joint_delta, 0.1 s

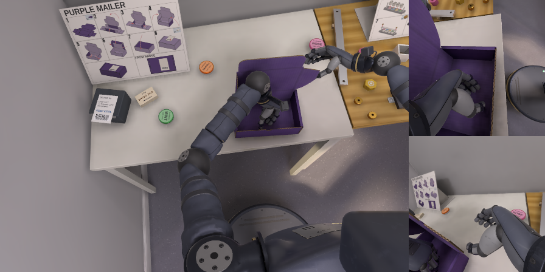R joints 43 38 -43 71 101 -43 9, 647 -164 942, -9 80 -60, 99 11 0, 56, tips 15 11 124, 21 82 125, 4 82 125, -13 83 121, -28 84 109. L joints 49 10 -57 72 59 -87 -7, 495 8 849, -43 25 -87, -42 79 44, 31, tips 15 -24 124, 21 -70 125, 4 -70 125, -13 -70 122, -27 -73 109. Torso joints 751. Base. Camera 137 198 1772, 35 4 -94, -11 -99 -8

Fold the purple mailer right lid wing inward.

R497482500497503502497501t500500500i500500500m500500500r500500500l500500500 L494495497477495518485501t500500500i500500500m500500500r500499500l500500500 B500500500
